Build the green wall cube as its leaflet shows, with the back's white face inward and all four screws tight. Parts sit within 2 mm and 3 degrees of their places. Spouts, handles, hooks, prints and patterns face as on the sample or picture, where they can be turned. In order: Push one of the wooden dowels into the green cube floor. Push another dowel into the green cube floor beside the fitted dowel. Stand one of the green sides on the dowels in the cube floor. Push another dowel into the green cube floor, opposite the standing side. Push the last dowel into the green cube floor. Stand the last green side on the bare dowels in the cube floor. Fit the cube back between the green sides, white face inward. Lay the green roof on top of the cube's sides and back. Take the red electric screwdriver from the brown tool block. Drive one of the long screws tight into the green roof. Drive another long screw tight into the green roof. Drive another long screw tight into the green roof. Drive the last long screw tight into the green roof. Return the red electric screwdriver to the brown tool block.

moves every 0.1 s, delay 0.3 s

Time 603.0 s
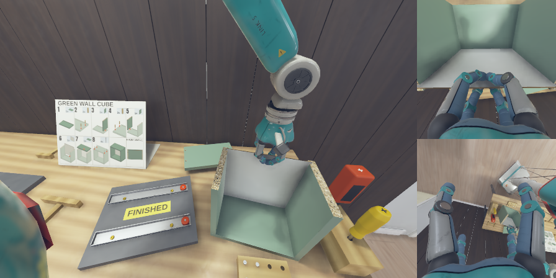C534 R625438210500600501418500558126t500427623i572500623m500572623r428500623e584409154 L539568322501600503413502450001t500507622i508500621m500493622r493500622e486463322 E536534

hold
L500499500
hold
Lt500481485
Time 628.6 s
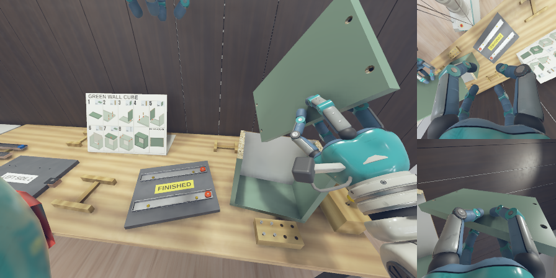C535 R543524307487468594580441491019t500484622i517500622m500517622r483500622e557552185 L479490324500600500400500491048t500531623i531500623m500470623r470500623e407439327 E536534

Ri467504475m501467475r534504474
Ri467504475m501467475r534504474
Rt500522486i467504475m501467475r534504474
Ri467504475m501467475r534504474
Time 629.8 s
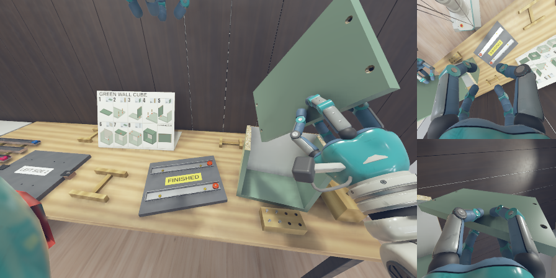C535 R543524307487468594580441491019t500484622i517500622m500517622r483500622e557552185 L479490324500600500400500491048t500531623i531500623m500470623r470500623e407439327 E536534

R509505495492500517500i467504475m501467475r534504474
R509506494493500517500i467504475m501467475r534504474
R509506495493499517500i467504475m501467475r534504474
R509505496493499517500i467504475m501467475r534504474
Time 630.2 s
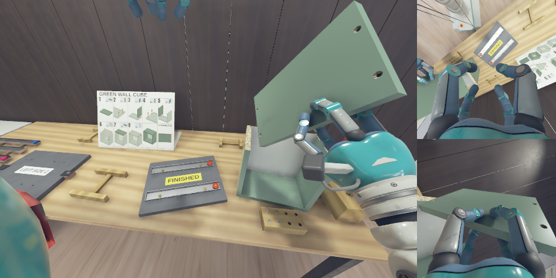C535 R546526306491474596588452495019t500484622i517500622m500517622r483500622e556552183 L479490324500600500400500491048t500531623i531500623m500470623r470500623e407439327 E536534

R509505496493500517500i467504475m501467475r534504474
R509506495492500517500i467504475m502467475r534504474
R508506495492500517500i467505475m502467475r534504474
R509505495493500517500i467505475m502467475r534504474
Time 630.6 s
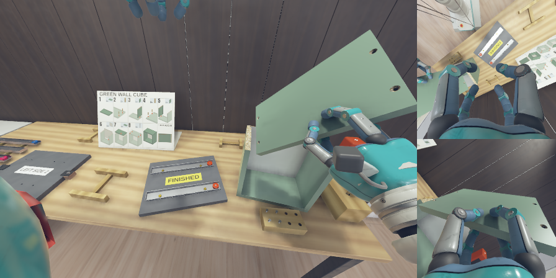C535 R550530305495483598596473500019t500484622i517500622m500517622r483500622e557552181 L479490324500600500400500491048t500531623i531500623m500470623r470500623e407439327 E536534

R509505495493500516500i467505475m502467475r534505474
R509505495493500516500i467505475m502467475r534505474
R509506495493500517500t500522487i467505475m502467475r534505474
R509506496493500517500i467505475m502467475r534505474e509499498
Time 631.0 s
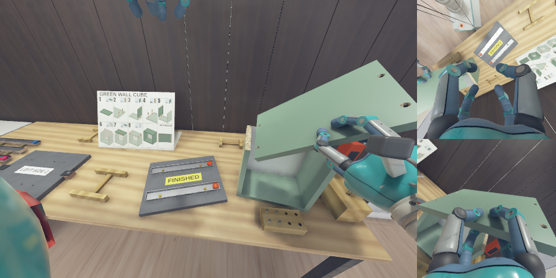C535 R554534303498496600600502502019t500484622i517500622m500517622r483500622e557552179 L479490324500600500400500491048t500531623i531500623m500470623r470500623e407439327 E536534

R510506496492500517500i467505475m502467475r534505474e510499499
R510505496493499517500i467505475m502467475r534505474
R509505495493499517500i467505474m502467475r534505474
R509506495493500516500i467505474m502467475r534505474
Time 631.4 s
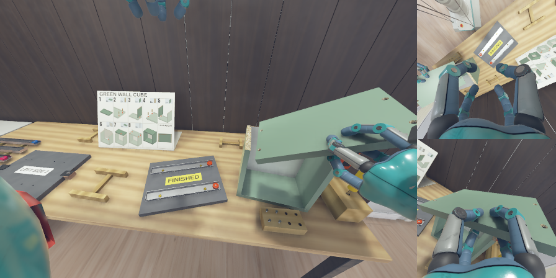C535 R558537301497508600596526501019t500484622i517500622m500517622r483500622e559552178 L479490324500600500400500491048t500531623i531500623m500470623r470500623e407439327 E536534

R509506495492500516500i467505474m502467475r534505473
R509506495492500517500i467505474m502467475r534505473
R510505496493500517500i467505474m502467475r534505473
R507503497495500512500i467505474m502467475r534505473
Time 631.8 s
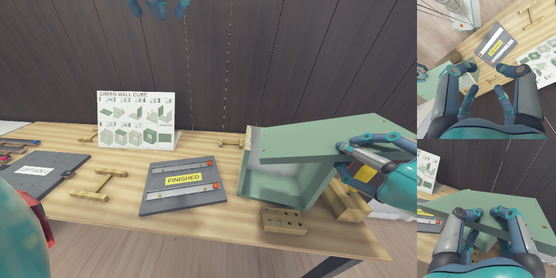C535 R562541299493519598587550497019t500484622i517500622m500517622r484500622e562552177 L479490324500600500400500491048t500531623i531500623m500470623r470500623e407439327 E536534

Ri467505474m502467475r534505473
Ri467505475m502467475r534505474
R499498499i468505476m502467476r534505474
Ri467505475m502467475r534505473
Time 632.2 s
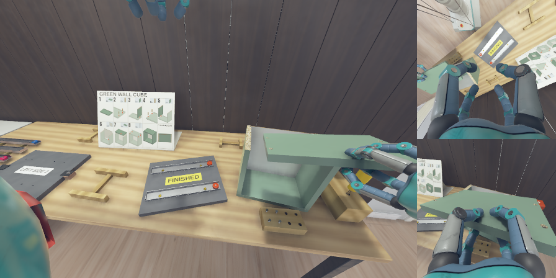C535 R566544298487528595574567490019t500484622i517500622m500517622r484500622e565551178 L479490324500600500400500491048t500531623i531500623m500470623r470500623e406439327 E536534

R499499510i467505475m502467475r534505474
R497501524502499500500i467505475m502467475r534505473
R496501533503499501500i467505475m502467475r534505473
R496502535i467505475m502467475r534505473
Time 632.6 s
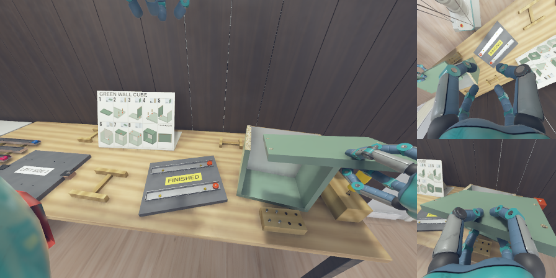C535 R566544298487528595573567490019t500484622i517500622m500517622r484500622e565551178 L479490324500600500400500491048t500531623i531500623m500470623r470500623e407439327 E536534

R496501534502499500500i467505475m502467475r534505473
R496501533503499500500i467505475m502467475r534505473
R496502533i467505475m502467475r533505473
R496502533502499500500i467506476m502467476r533505474e506489529
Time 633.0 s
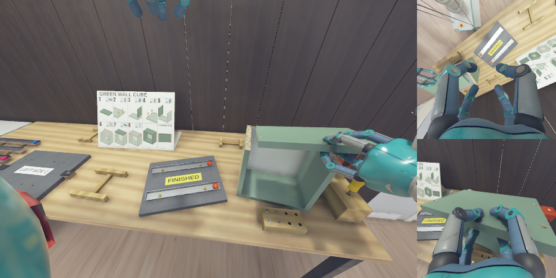C535 R565546312486526595573568492019t500484622i517500622m500517622r484500622e565550189 L479490324500600500400500491048t500531623i531500623m500470623r470500623e407439327 E536534

R497504524502499500500i467506476m502467476r533505474e508491520
R499506510i467506475m502467475r533505473e505496508
R499505500t501522487i467506475m502467475r533505474e501500500
Ri468506476m502467476r533505474e500500499
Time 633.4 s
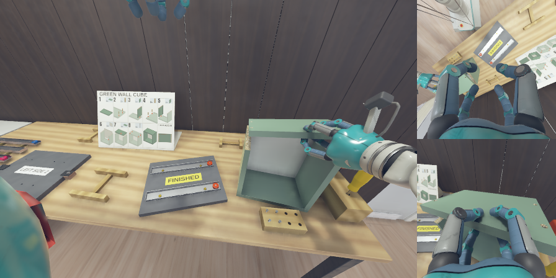C535 R563548327484524596573568495019t500484622i517500622m500517622r484500622e567546202 L479490324500600500400500491048t500531623i531500623m500470623r470500623e407439327 E536534

Ri468506476m502467476r533506474
Ri467506476m502467476r533506474
Ri467506475m502467476r533506474
Ri467506476m502467476r533506474
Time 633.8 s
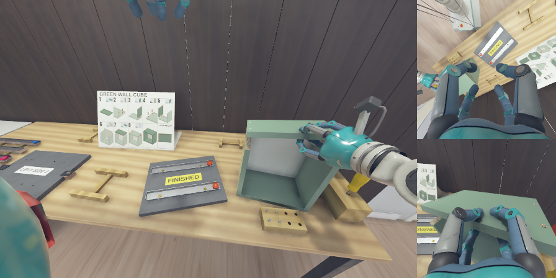C535 R563550328484523596573568495019t500484622i517500622m500517622r484500622e568545205 L479490324500600500400500491048t500531623i531500623m500470623r470500623e407439327 E536534

Ri468506476m502467476r533506474
R499496499i468506476m502467476r533506474
Ri467506475m502467475r533506474
Ri467506475m502467476r533506474
Rt501521487i468506476m502467476r533506474
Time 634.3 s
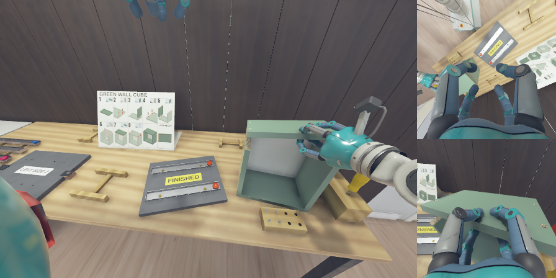C535 R563550328484523596573568495019t500484622i517500622m500517622r484500622e568545205 L479490324500600500400500491048t500531623i531500623m500470623r470500623e407439327 E536534

Ri468506476m502467476r533506474
R500499499t501519489i471507480m502470479r530506478
R500503498t501515492i476507485m503475484r526507483
R499507497500500499500t501512494i479507488m503478487r523507486
R499509496500500498500t501511495i482507490m503481490r520507489
R499510496500500498500t501510495i484506491m503483491r518506490
R500511497500500498500t501509496i485506492m503484492r516506491
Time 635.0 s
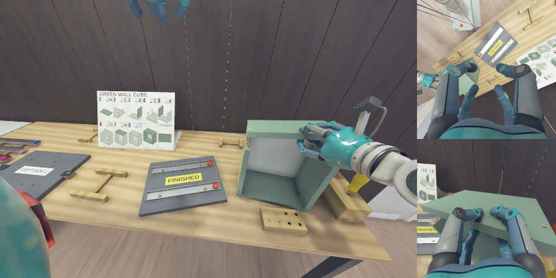C535 R563550328484523596573568495019t500484623i517500623m500517622r484500622e568545204 L479490324500600500400500491048t500531623i531500623m500470623r470500623e407439327 E536534

R500510497500500498500i486506493m503484492r516506492
R500507496499500498500t501508496i487506493m503484492r515505492
R499505496499500498500i487506494m503484492r515505492
R498502495i488505494m503484492r515505492
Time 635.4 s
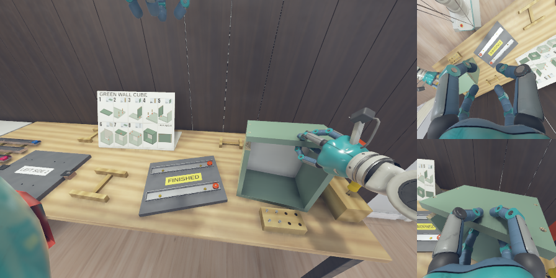C535 R563555327485524596574567495020t500483623i516500622m500518623r483500623e568546203 L479490324500600500400500491048t500531623i531500623m500470623r470500623e407439327 E536534

R498500494t501507497i488505494m503484491r515505492
R499498494i488505494m503484491r515505492
R499498495i489505494m503484491r515505492
Ri489505495m503485492r514505493
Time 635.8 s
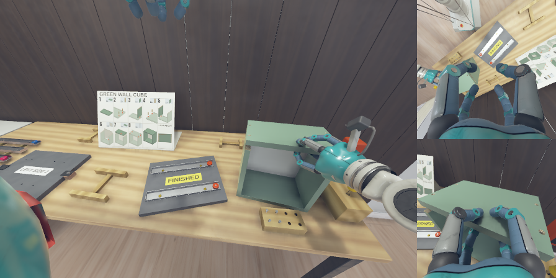C535 R563558326485524596575566495021t500484622i516500622m500518624r483500623e568546202 L479490324500600500400500491048t500531623i531500623m500470623r470500623e407439327 E536534

Ri489505495m503485492r514505492
R500498501i488505495m503485492r514505493
R500498503i488505494m503484491r515505492
R501498504i487505494m503484491r515505492
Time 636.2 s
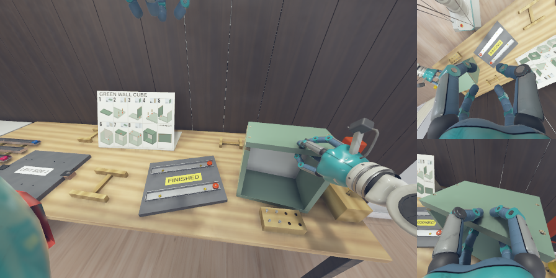C535 R562558324485524596575566495021t500484622i517500622m500518623r483500623e567547200 L479490324500600500400500491048t500531623i531500623m500470623r470500623e407439327 E536534

R501499504i488505495m503484492r515505493
R501502502500500501500i488505495m503484492r515505493
R501504499500500502500i489505495m503484492r515505492
R502505497500500502500i489505495m503484492r515505492
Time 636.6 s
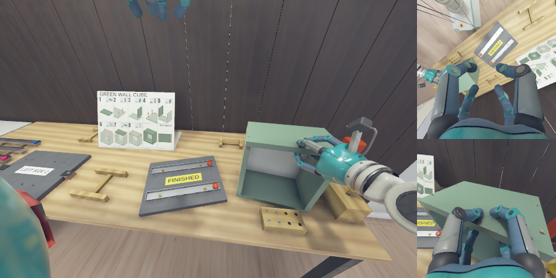C535 R563558325485524596575566495021t500484622i516500622m500518623r483500623e568546201 L479490324500600500400500491048t500531623i531500623m500470623r470500623e407439327 E536534

R501504497500500502500i489505495m503484492r515505492
R498502498i489505495m503484491r515505492
R496502499i489505495m503484491r515505492
R497503499t501506498i489505495m503484491r515505492
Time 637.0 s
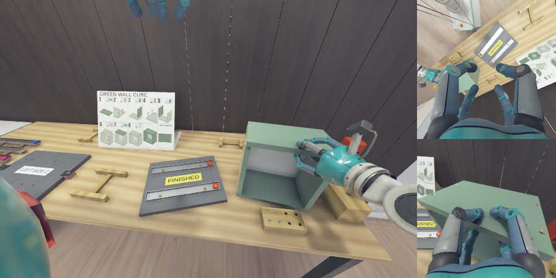C535 R563560325484523596573568496021t500484622i516500622m500519623r482500623e570546201 L479490324500600500400500491048t500531623i531500623m500470623r470500623e407439327 E536534

R500503499i489505495m503484491r515505492
Ri489505495m503484491r515505491
Ri489505495m503483491r516505491
Ri489505495m503483491r516505491
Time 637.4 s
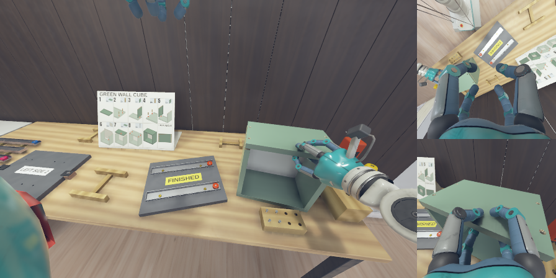C535 R563561325484522596573569496021t500484622i517500622m500519623r482500623e570546201 L479490324500600500400500491048t500531623i531500623m500470623r470500623e407439327 E536534

Ri489505496m503483491r516505491
Ri489505496m503483491r516505491
Ri489505496m503483491r516505491
R501501500i489505495m503483491r516505491
Ri489505495m503483491r516505491
Ri489505496m503483491r516505491
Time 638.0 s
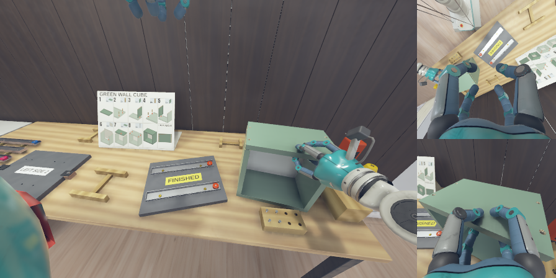C535 R563561325484522596573568496021t500484622i517500622m500519623r482500623e570546201 L479490324500600500400500491048t500531623i531500623m500470623r470500623e407439327 E536534

R500500500i489505496m503483491r516505491
Ri489505496m503483491r516505491
Ri489505496m503483491r516505491
R499500500i489505496m503483491r516505491
R498500501i489505496m503483491r516505491
Ri489505496m503483491r516505491
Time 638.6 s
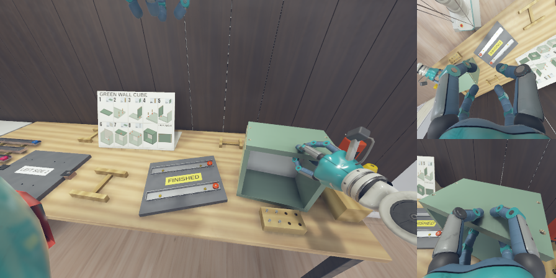C535 R563562325484522596573568496021t500484622i517500622m500519623r482500623e571546201 L479490324500600500400500491048t500531623i531500623m500470623r470500623e407439327 E536534

Ri489505495m503483490r516505491
R499500500i489505495m503483490r516505491
Rt501505498i489505496m503483491r516505491
Ri489503496m502484491r516503491
Rt500502499i495502498m501492496r508502496
Rt500499500i501500500m500501500r499500500
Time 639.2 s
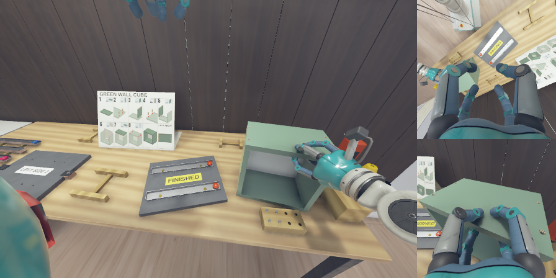C535 R563562325484522596573568496021t500484622i517500622m500519623r482500623e570546201 L479490324500600500400500491048t500531623i531500623m500470623r470500623e407439327 E536534

Rt500498500i502500500m500502500r498500500
Rt500497500i503500500m500503500r497500500
R499499499t500497500i504500500m500503500r497500500
R499499499500500500500t500491501i510500501m500508500r491500500
Rt500483501i516500501m500513500r486500500
Ri512500501
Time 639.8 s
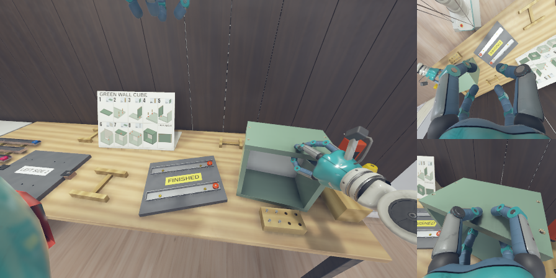C535 R563562325484523596573569496027t500481622i520500622m500521623r479500624e570546201 L479490324500600500400500491048t500531623i531500623m500470623r470500623e407439327 E536534

Rt500492500
Rt500499500
hold
hold
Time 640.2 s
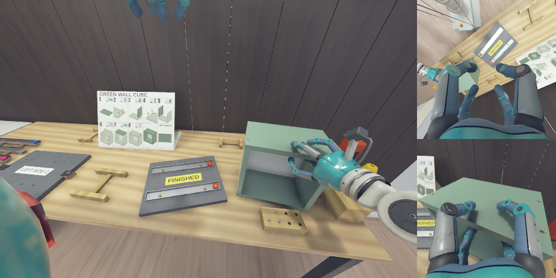C535 R563562325484523596573569496054t500465623i533500623m500533624r467500624e570546201 L479490324500600500400500491048t500531623i531500623m500470623r470500623e407439327 E536534

R501498493
R502498482
R503499474r501500500
R503497472e504506473
R505491472e504505473
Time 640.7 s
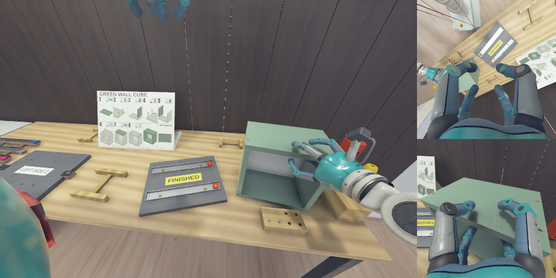C535 R563562323484523596573569496056t500465623i534500623m500535624r465500624e570546200 L479490324500600500400500491048t500531623i531500623m500470623r470500623e407439327 E536534

R506482471e502504472
R511480473498497497500e515498476
R518484477495492493500
R524489481493489490500
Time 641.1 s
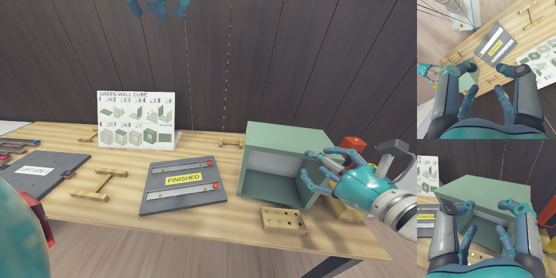C535 R565560312484523596573569496056t500465623i534500623m500535624r465500624e571549189 L479490324500600500400500491048t500531623i531500623m500470623r470500623e407439327 E536534

R526491482492487489500
R526492482492487489500
R526492482492487489500
R526492482492487489500
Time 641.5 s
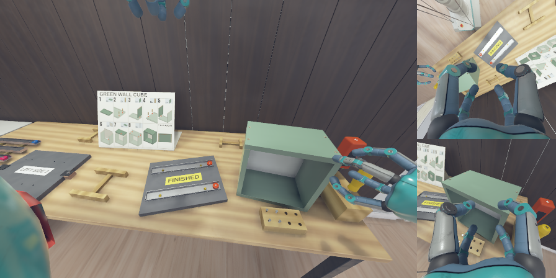C535 R573554302476532592580560499056t500465623i535500623m500535624r466500624e583545181 L479490324500600500400500491048t500531623i531500623m500470623r470500623e406439327 E536534

R527491481491487488500
R527491482491487488500
R526491482492487489500
R526492482492487489500
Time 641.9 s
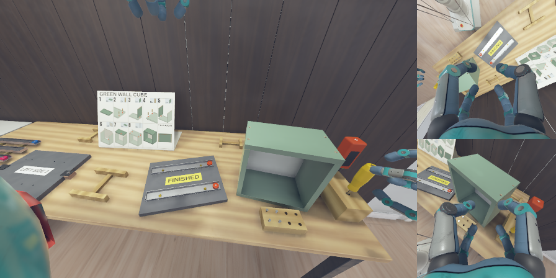C535 R584551294466548581588546510056t500465623i535500623m500535624r466500624e604530178 L479490324500600500400500491048t500531623i531500623m500470623r470500623e407439327 E536534

R526492482492488488500
R526492482492488488500
R525492482491487489500
R525492482491487489500
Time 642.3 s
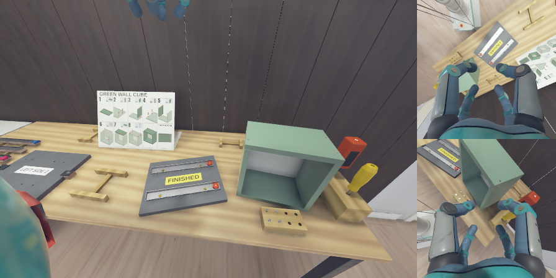C535 R594549287462561569592534520056t500465623i535500623m500535624r466500624e614518177 L479490324500600500400500491048t500531623i531500623m500470623r470500623e407439327 E536534

R526492482492487489500
R526492482492488488500
R525491482492488488500
R526491482491487488500
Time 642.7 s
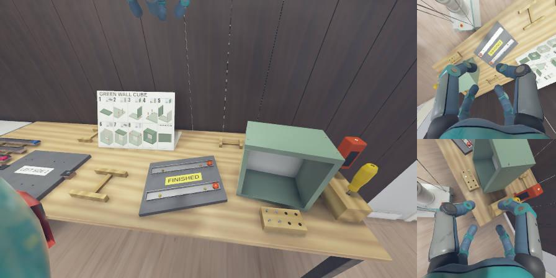C535 R606546278463577551591520536056t500465623i535500623m500535624r466500624e620508178 L479490324500600500400500491048t500531623i531500623m500470623r470500623e407439327 E536534

R525492482491487489500
R525492482492488489500
R525492481492488488500
R525492481492487488500
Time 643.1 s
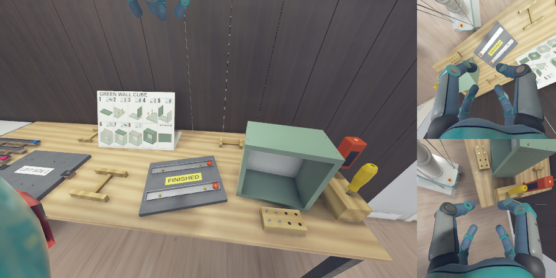C535 R618543270469589535585510551056t500465623i535500623m500535624r466500624e624499179 L479490324500600500400500491048t500531623i531500623m500470623r470500623e407439327 E536534

R525492482492487489500
R525492483491487489500
R524492482491487488500
R524492482492488488500
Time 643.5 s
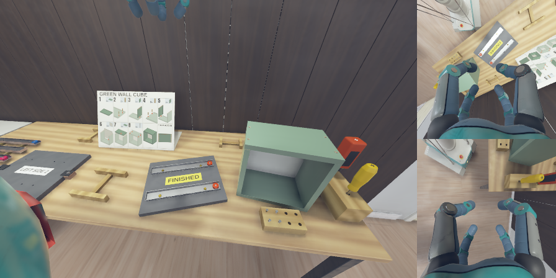C535 R629541262480596519575503566056t500465623i535500623m500535624r466500624e626493180 L479490324500600500400500491048t500531623i531500623m500470623r470500623e407439327 E536534

R524492482492488488500
R518494486494491492500
R508497493497496496500
R501499498
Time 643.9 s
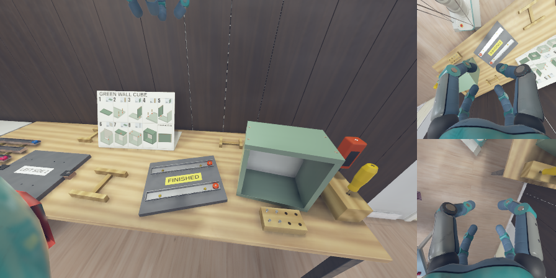C535 R640538254495600505562500579056t500465623i535500623m500535624r466500624e627487181 L479490324500600500400500491048t500531623i531500623m500470623r470500623e407439327 E536534

hold
hold
hold
hold
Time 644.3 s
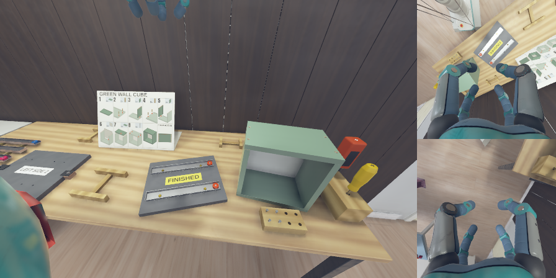C535 R644537252500600500557500582056t500465623i535500623m500535624r466500624e627485181 L479490324500600500400500491048t500531623i531500623m500470623r470500623e407439327 E536534

R499498500
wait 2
R499499499
B501500504
B504500515
B509500530
R499499502 L499499500 B513501545
L499500502 B516502557
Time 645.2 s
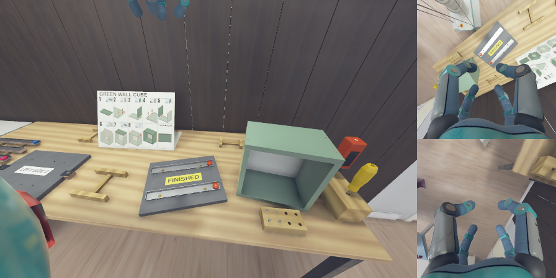C535 R644537252500600500557500582056t500465623i535500623m500535624r466500624e627485181 L479490324500600500400500491048t500531623i531500623m500470623r470500623e407439327 E536534

B518503565
R500499501500499500500 L499499500 B520505568
B522508564
B522510557
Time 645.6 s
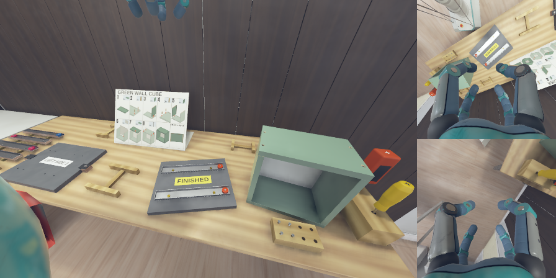C535 R643537252500600500557500582056t500465623i535500623m500535624r466500624e627485181 L479490324500600500400500491048t500531623i531500623m500470623r470500623e407439327 E536534

R500499500 B520511547
B517513540
B513515528
B509517516
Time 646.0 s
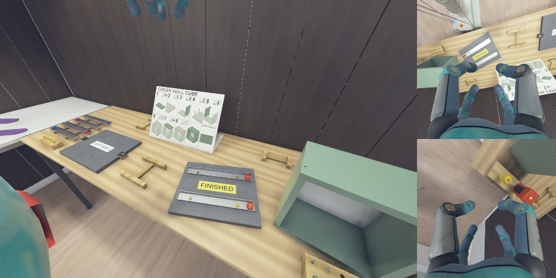C534 R643537253500600500556500583056t500465623i535500623m500535624r466500624e629485186 L479490324500600500400500491048t500531623i531500623m500470623r470500623e404439326 E536534

R500498497500501500500 L501499499 B505518504
R500498497 L500498498
hold
R498498497
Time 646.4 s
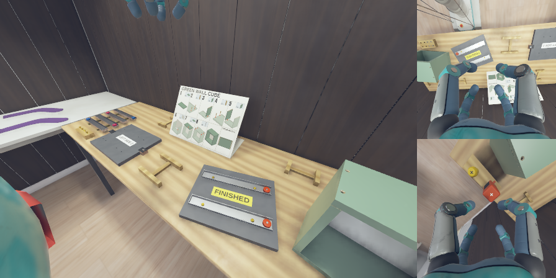C535 R643537252500600500556500583056t500465623i535500623m500535624r466500624e627485181 L479490324500600500400500491048t500531623i531500623m500470623r470500623e406439326 E536534

hold
hold
hold
hold
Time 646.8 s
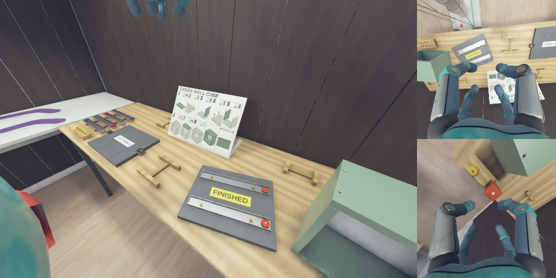C534 R643537252500600500557500582056t500465623i535500623m500535624r466500624e627485181 L479490324500600500400500491048t500531623i531500623m500470623r470500623e406439327 E536534

hold
hold
hold
B500500500 E498500
